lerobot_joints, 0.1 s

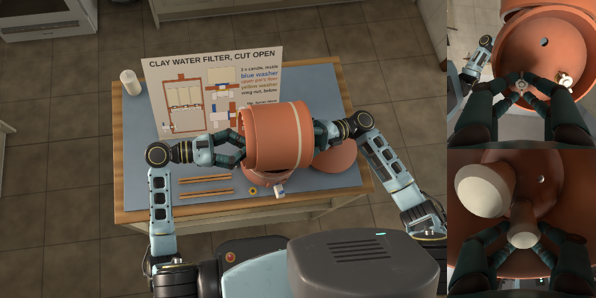R joints 15 33 -25 94 137 -80 127, 395 -61 1099, -22 95 21, -60 3 -80, 39, tips 19 -24 130, 19 31 130, -19 23 130, -19 -16 131. L joints 2 15 1 112 102 -88 -150, 395 70 1105, -2 -100 -5, 100 -2 -9, 5, tips 19 10 130, 19 -11 130, -19 -11 130, -19 11 131. Torso joints 790. Base. Camera 116 150 1941, 32 -3 -95, -11 -99 0
{"right_j1.pos": 14.7, "right_j2.pos": 32.9, "right_j3.pos": -24.9, "right_j4.pos": 94.0, "right_j5.pos": 137.4, "right_j6.pos": -79.7, "right_j7.pos": 127.0, "right_grip.pos": 35, "right_thumb_x.pos": 19.4, "right_thumb_y.pos": -24.3, "right_thumb_z.pos": 130.1, "right_index_x.pos": 18.6, "right_index_y.pos": 31.1, "right_index_z.pos": 130.0, "right_middle_x.pos": -18.6, "right_middle_y.pos": 23.0, "right_middle_z.pos": 129.9, "right_ring_x.pos": -18.6, "right_ring_y.pos": -15.6, "right_ring_z.pos": 131.0, "left_j1.pos": 2.5, "left_j2.pos": 14.7, "left_j3.pos": 1.2, "left_j4.pos": 112.4, "left_j5.pos": 102.2, "left_j6.pos": -87.8, "left_j7.pos": -150.4, "left_grip.pos": 5, "left_thumb_x.pos": 18.9, "left_thumb_y.pos": 10.0, "left_thumb_z.pos": 129.7, "left_index_x.pos": 18.6, "left_index_y.pos": -11.5, "left_index_z.pos": 130.1, "left_middle_x.pos": -18.6, "left_middle_y.pos": -10.9, "left_middle_z.pos": 130.3, "left_ring_x.pos": -18.6, "left_ring_y.pos": 10.9, "left_ring_z.pos": 130.5, "t1.pos": 790.3, "forward.pos": 0.0, "left.pos": 0.0, "turn_left.pos": 0.0}

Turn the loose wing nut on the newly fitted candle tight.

{"right_j1.pos": 14.9, "right_j2.pos": 32.7, "right_j3.pos": -25.0, "right_j4.pos": 93.4, "right_j5.pos": 137.6, "right_j6.pos": -80.3, "right_j7.pos": 126.8, "right_grip.pos": 22, "right_thumb_x.pos": 18.1, "right_thumb_y.pos": -2.1, "right_thumb_z.pos": 122.9, "right_index_x.pos": 20.6, "right_index_y.pos": -3.4, "right_index_z.pos": 117.2, "right_middle_x.pos": -16.6, "right_middle_y.pos": -8.0, "right_middle_z.pos": 114.9, "right_ring_x.pos": -16.6, "right_ring_y.pos": 16.5, "right_ring_z.pos": 112.0, "left_j1.pos": 2.2, "left_j2.pos": 16.9, "left_j3.pos": 2.2, "left_j4.pos": 111.8, "left_j5.pos": 105.2, "left_j6.pos": -87.6, "left_j7.pos": -133.6, "left_grip.pos": 5, "left_thumb_x.pos": 19.0, "left_thumb_y.pos": 10.0, "left_thumb_z.pos": 129.7, "left_index_x.pos": 18.6, "left_index_y.pos": -11.6, "left_index_z.pos": 130.1, "left_middle_x.pos": -18.6, "left_middle_y.pos": -11.1, "left_middle_z.pos": 130.3, "left_ring_x.pos": -18.6, "left_ring_y.pos": 12.0, "left_ring_z.pos": 130.5, "t1.pos": 790.2, "forward.pos": -0.1, "left.pos": 0.0, "turn_left.pos": 0.0}
